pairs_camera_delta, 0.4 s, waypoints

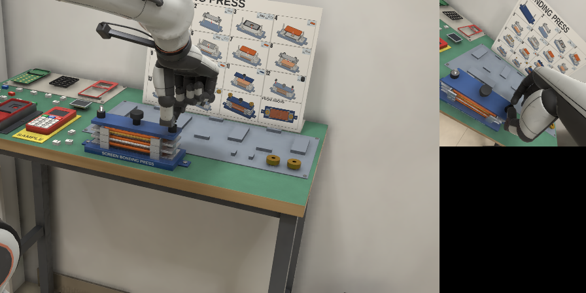R -93 -49 1100, -7 90 44, 28 -40 87, 0, tips 24 51 155, 26 81 157, 9 62 97, -14 59 86, -30 57 78. Base. Camera 523, 9 -90 -43

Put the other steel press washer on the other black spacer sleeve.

position x=-1 y=+7 z=+3 thumb thumb_x=+0 thumb_y=+3 thumb_z=-1 index index_x=+0 index_y=-3 index_z=-1 middle middle_x=+0 middle_y=+0 middle_z=+0 ring ring_x=+0 ring_y=+0 ring_z=+0 little little_x=+1 little_y=+0 little_z=+0 | base forward=+0 left=+0 turn_left=+0.0
